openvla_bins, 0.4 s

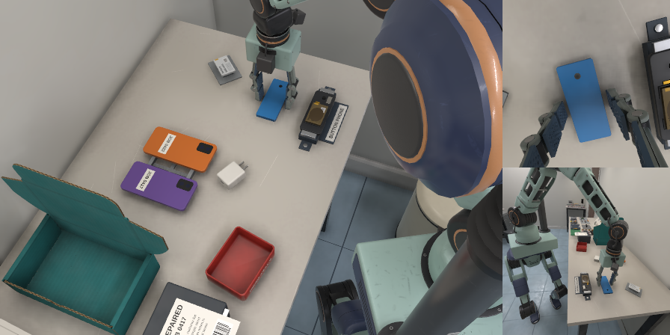R 51 -159 1145, 5 52 86, 92 30 -24, 58. Base. Camera 917, -5 -52 -85

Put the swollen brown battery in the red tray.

128 123 119 128 128 128 89 128 128 128
